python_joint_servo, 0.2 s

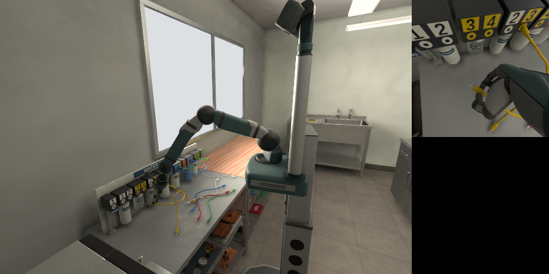R joints -19 60 86 16 84, 638 240 142, -2 63 -78, 51 -66 -55, 0, tips 18 35 105, 19 57 107, 7 44 63. Torso joints 794. Base. Camera -1 1002 768, 36 -90 -25, -93 -37 -4
arm.servo_j([-0.337, 1.045, 1.503, 0.282, 1.470])
arm.gripper.move(0.000)
arm.move_thumb(0.018, 0.035, 0.105)
arm.move_index(0.019, 0.057, 0.107)
arm.move_middle(0.007, 0.044, 0.063)
torso.move(0.794)
base.move(0.000, 0.000, 0.000)

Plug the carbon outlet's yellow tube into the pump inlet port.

arm.servo_j([-0.323, 1.048, 1.447, 0.370, 1.629])
arm.move_thumb(0.021, 0.054, 0.095)
arm.move_index(0.023, 0.038, 0.095)
base.move(0.000, 0.000, 0.001)
